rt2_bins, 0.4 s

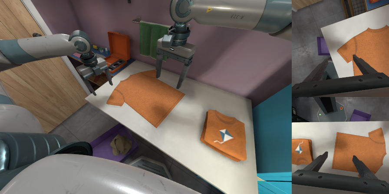R 495 35 270, 0 -1 -100, 40 92 -1, 103. L 446 403 150, 0 0 -100, 91 -41 0, 104. Base. Head 18 50. Camera 128 26 570, 61 20 -77, 31 -95 0

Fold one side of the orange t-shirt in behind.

0 115 129 104 129 127 77 74 128 128 119 128 126 128 74 128 128 128 128 128
